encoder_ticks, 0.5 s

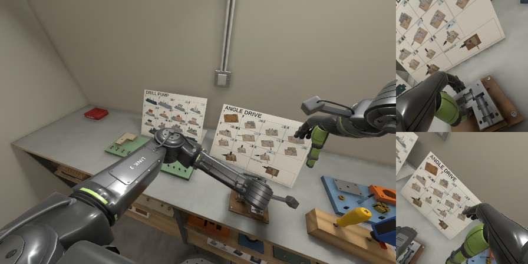R joints 92 52 -64 121 -110 98 -117, 457 -193 314, 0 0 -100, 100 0 0, 96, tips 15 -12 123, 21 106 124, 4 106 125, -13 107 122, -28 104 102. L joints 77 0 -106 97 41 -84 108, 414 -98 32, -5 -2 -100, -100 -1 5, 38, tips 14 -20 124, 24 -72 125, 7 -73 125, -10 -43 56, -22 -42 51. Torso joints 463. Base. Head 18 40. Camera 104 24 602, 73 23 -64, 30 -95 0
3090,2638,1315,3424,797,3159,716,96,15,-12,123,21,106,124,4,106,125,-13,107,122,-28,104,102,2929,2053,844,3156,2513,1091,3274,38,14,-20,124,24,-72,125,7,-73,125,-10,-43,56,-22,-42,51,463,0,0,2048,2249,2502

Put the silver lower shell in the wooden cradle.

3090,2638,1314,3425,797,3159,717,96,15,-12,123,21,106,124,4,106,125,-13,107,122,-28,104,102,2920,2063,833,3177,2472,1096,3304,23,21,-60,108,22,-51,119,5,-52,117,-10,-43,56,-21,-42,51,463,0,0,2048,2249,2502
